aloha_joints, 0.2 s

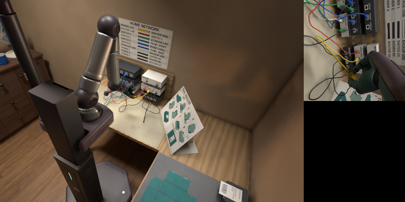R joints 10 30 8 144 8 -44 -56, 426 -49 218, 30 -51 -81, 87 50 0, 2, tips 15 35 124, 16 60 125, 7 45 63, -10 43 56, -22 42 51. Torso joints 783. Base. Camera -408 -537 997, 71 29 -64, 44 -89 9
[0.182, 0.525, 0.131, 2.514, 0.138, -0.772, -0.984, 0.03, 0.015, 0.035, 0.124, 0.016, 0.060, 0.125, 0.007, 0.045, 0.063, -0.010, 0.043, 0.056, -0.022, 0.042, 0.051, 0.783, 0.000, 0.000, 0.000]

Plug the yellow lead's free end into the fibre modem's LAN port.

[0.346, 0.491, 0.169, 2.462, -0.267, -0.662, -0.915, 0.00, 0.018, 0.060, 0.113, 0.021, 0.034, 0.113, 0.007, 0.045, 0.063, -0.011, 0.043, 0.056, -0.022, 0.042, 0.051, 0.783, 0.000, 0.000, 0.000]
